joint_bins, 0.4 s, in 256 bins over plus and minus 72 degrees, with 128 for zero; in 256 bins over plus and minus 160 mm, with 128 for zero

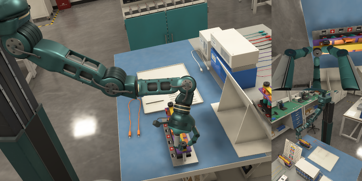R joints -3 48 41 -37 -105 -69, 588 -37 121, 0 0 -100, 38 93 0, 31, tips 0 -23 152, 21 12 151, -21 12 151. Torso joints 784. Base. Camera 645 -724 880, -23 79 -57, 97 16 -18

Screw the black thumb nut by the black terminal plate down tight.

127 113 159 122 144 84 59 128 126 128 129 129 128 128 128 129 128 128 128 128
